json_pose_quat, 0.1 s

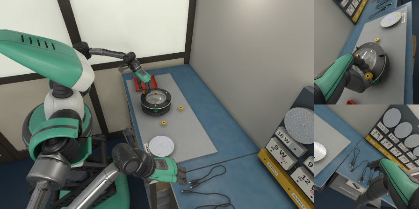R 387 -392 1017, 0 0 -100, 100 0 0, 96, tips 15 -12 123, 21 106 124, 4 106 125, -13 107 122, -28 104 102. L 454 236 907, 0 1 -100, -66 75 1, 18, tips 15 -32 124, 24 -63 126, 6 -65 126, -10 -40 60, -21 -40 54. Base. Camera 296 -664 1605, 19 72 -67, 96 -27 -1
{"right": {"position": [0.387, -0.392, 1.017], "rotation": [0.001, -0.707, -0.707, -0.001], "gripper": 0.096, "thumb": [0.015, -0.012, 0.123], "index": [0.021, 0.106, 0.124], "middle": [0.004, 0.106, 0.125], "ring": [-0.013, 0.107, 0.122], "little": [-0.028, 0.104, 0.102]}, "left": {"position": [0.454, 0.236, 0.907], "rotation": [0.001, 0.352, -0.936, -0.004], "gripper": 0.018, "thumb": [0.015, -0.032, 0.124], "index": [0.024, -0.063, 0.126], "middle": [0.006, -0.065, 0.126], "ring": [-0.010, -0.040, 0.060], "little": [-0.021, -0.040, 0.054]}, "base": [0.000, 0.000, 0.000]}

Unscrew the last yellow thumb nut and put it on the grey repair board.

{"right": {"position": [0.387, -0.391, 1.017], "rotation": [0.001, -0.707, -0.707, 0.000]}, "left": {"position": [0.454, 0.236, 0.906], "rotation": [0.000, 0.542, -0.840, -0.005], "gripper": 0.003, "thumb": [0.016, -0.041, 0.121], "index": [0.023, -0.056, 0.124], "middle": [0.006, -0.056, 0.123], "ring": [-0.010, -0.041, 0.058], "little": [-0.021, -0.040, 0.052]}}
